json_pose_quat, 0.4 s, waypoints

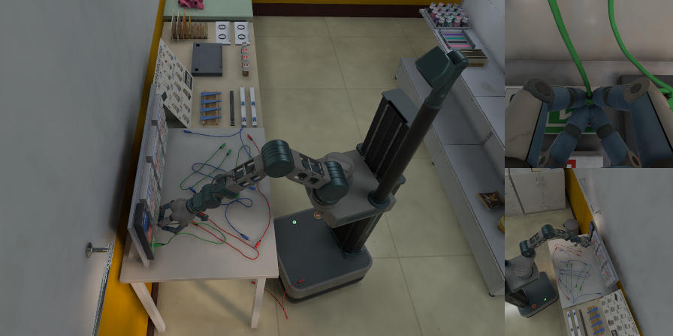R 789 -16 888, 73 -19 -66, 63 57 53, 6, tips 0 -16 155, 18 0 156, 0 8 153, -8 0 153. Base. Camera 750 764 2189, -23 -57 -79, -94 33 4
{"arm": {"position": [0.789, -0.016, 0.888], "rotation": [0.399, 0.453, 0.790, 0.109], "gripper": 0.006, "thumb": [0.000, -0.016, 0.155], "index": [0.018, 0.000, 0.156], "middle": [0.000, 0.008, 0.153], "ring": [-0.008, 0.000, 0.153]}, "base": [0.000, 0.000, 0.000]}

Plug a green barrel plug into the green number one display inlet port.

{"arm": {"position": [0.802, -0.021, 0.893], "rotation": [0.370, 0.478, 0.788, 0.119], "gripper": 0.000, "thumb": [0.000, 0.009, 0.138], "index": [-0.021, 0.000, 0.126], "middle": [0.000, -0.023, 0.127], "ring": [0.023, 0.000, 0.126]}}
